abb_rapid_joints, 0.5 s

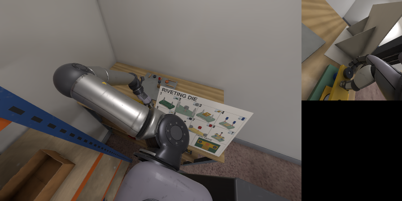R joints 114 -3 -53 114 -144 63 -57, 233 -381 95, 0 0 -100, -96 28 0, 46, tips 13 10 105, 20 69 105, 5 68 106, -8 34 55. Torso joints 837. Base. Head -67 55. Camera 79 -69 649, 22 -52 -82, -92 -39 0
MoveAbsJ [114.3,-2.7,-52.7,113.6,-144.5,62.7,-56.8], vmax, fine, tool0;
g_MoveTo 45.8;
Set_thumb [12.5,9.9,104.6];
Set_index [20.4,68.6,105.3];
Set_middle [5.4,68.1,105.5];
Set_ring [-8.2,34.0,55.2];
Set_torso [837.2];
Set_base [0.0,0.0,0.0];
Set_head [-67.2,55.3];

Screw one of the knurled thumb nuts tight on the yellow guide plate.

MoveAbsJ [114.3,-2.6,-52.7,113.6,-144.4,62.8,-56.7], vmax, fine, tool0;
g_MoveTo 28.5;
Set_thumb [12.7,18.3,104.6];
Set_index [20.3,58.8,105.3];
Set_middle [5.3,57.5,105.5];
Set_ring [-8.2,33.9,54.7];
Set_base [0.0,-0.2,0.0];
